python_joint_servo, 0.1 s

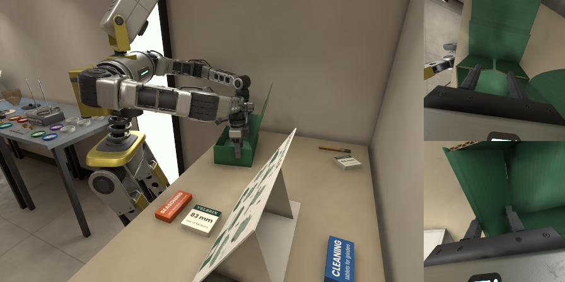R joints 80 4 -103 76 79 -75 87, 452 28 56, 7 -2 -100, 21 98 -1, 48. L joints 70 49 -82 92 77 -84 -60, 470 251 90, 0 0 -100, 97 -23 0, 57. Torso joints 426. Base. Camera 420 -877 548, -8 90 -43, 100 7 -4
right.servo_j([1.390, 0.078, -1.794, 1.327, 1.371, -1.305, 1.519])
right.gripper.move(0.048)
left.servo_j([1.229, 0.849, -1.425, 1.603, 1.347, -1.470, -1.054])
left.gripper.move(0.057)
torso.move(0.426)
base.move(0.000, 0.000, 0.000)

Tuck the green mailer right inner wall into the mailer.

right.servo_j([1.363, 0.048, -1.821, 1.262, 1.373, -1.306, 1.490])
right.gripper.move(0.030)
left.servo_j([1.212, 0.837, -1.436, 1.576, 1.341, -1.450, -1.067])
left.gripper.move(0.056)
torso.move(0.425)
